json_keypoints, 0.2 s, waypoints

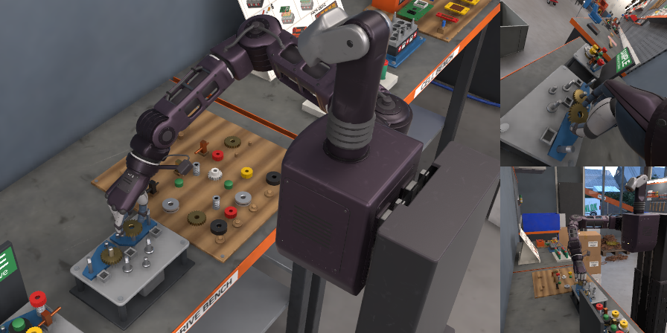R 438 82 996, 0 0 -100, 5 100 0, 21, tips 13 16 104, 12 63 105, 5 38 53, -9 36 47, -18 35 43. Base. Camera -275 717 1990, 42 -61 -67, -81 -59 3
{"arm": {"points": [437.6, 81.7, 1115.8, 436.4, 61.4, 995.8, 438.7, 102.7, 995.9], "thumb": [12.6, 16.4, 104.3], "index": [11.7, 63.0, 104.9], "middle": [5.3, 37.5, 52.9], "ring": [-8.7, 36.0, 47.1], "little": [-18.4, 35.4, 43.0]}, "base": [0.0, 0.0, 0.000]}

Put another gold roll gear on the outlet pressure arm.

{"arm": {"points": [436.9, 81.4, 1109.4, 436.0, 68.7, 989.4, 437.4, 94.9, 989.4], "thumb": [13.1, 28.3, 102.2], "index": [13.3, 51.2, 102.9], "middle": [5.3, 37.6, 52.9], "ring": [-9.0, 35.4, 46.7], "little": [-18.1, 35.4, 43.1]}}
